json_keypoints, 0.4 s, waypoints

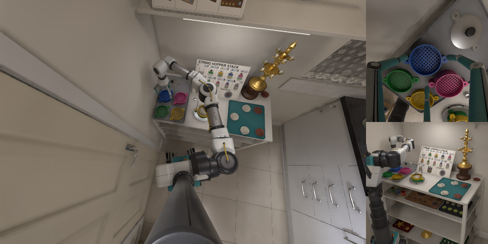R 664 38 88, -1 0 -100, -3 -100 0, 119, tips 0 -66 199, 57 33 199, -57 33 200. Base. Camera 53 -12 1016, 33 -5 -94, -17 -99 0
{"arm": {"points": [665.2, 38.3, 207.6, 666.0, 108.0, 87.6, 662.2, -31.2, 87.6], "thumb": [0.0, -66.1, 199.3], "index": [57.4, 33.1, 199.4], "middle": [-57.0, 32.8, 199.6]}, "base": [0.0, 0.0, 0.000]}

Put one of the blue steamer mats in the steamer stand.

{"arm": {"points": [670.8, 47.3, 163.1, 670.4, 117.1, 43.0, 671.0, -22.7, 43.2], "thumb": [0.0, -66.3, 199.3], "index": [57.9, 32.9, 199.4], "middle": [-57.3, 32.9, 199.6]}, "base": [0.0, -0.2, 0.000]}
